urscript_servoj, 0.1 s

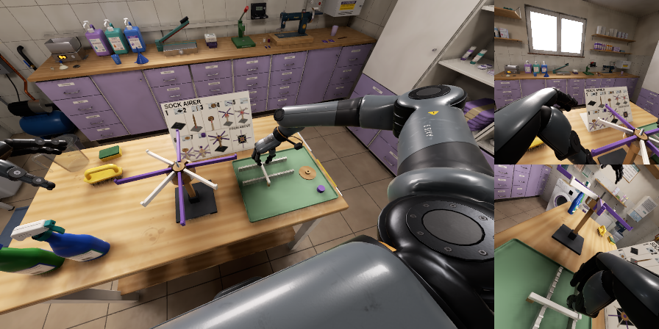R joints 67 70 -90 88 133 -42 -73, 555 -261 121, 0 0 -100, 21 98 0, 16, tips 17 31 123, 25 63 125, 6 63 125, -13 40 66. L joints -6 72 17 114 107 -52 18, 539 333 378, 7 -69 -72, -99 7 -16, 96, tips 17 13 122, 29 -106 123, 6 -107 125, -18 -107 121. Torso joints 847. Base. Head -20 52. Camera 121 -25 715, 58 -21 -78, -34 -94 0
servoj([1.1710, 1.2298, -1.5727, 1.5394, 2.3198, -0.7394, -1.2789]) # right
rq_move(213) # right
set_thumb([0.017, 0.031, 0.123]) # right
set_index([0.025, 0.063, 0.125]) # right
set_middle([0.006, 0.063, 0.125]) # right
set_ring([-0.013, 0.040, 0.066]) # right
servoj([-0.1118, 1.2641, 0.2994, 1.9837, 1.8734, -0.9025, 0.3148]) # left
rq_move(0) # left
set_thumb([0.017, 0.013, 0.122]) # left
set_index([0.029, -0.106, 0.123]) # left
set_middle([0.006, -0.107, 0.125]) # left
set_ring([-0.018, -0.107, 0.121]) # left
set_torso([0.847])
set_base([0.000, 0.000, 0.0000])
set_head([-0.3497, 0.8999])

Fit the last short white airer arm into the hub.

servoj([1.1273, 1.1449, -1.5515, 1.3996, 2.3551, -0.8325, -1.4457]) # right
servoj([-0.1131, 1.2617, 0.2980, 1.9828, 1.8734, -0.9018, 0.3111]) # left
set_torso([0.849])
set_base([0.000, 0.000, 0.0003])
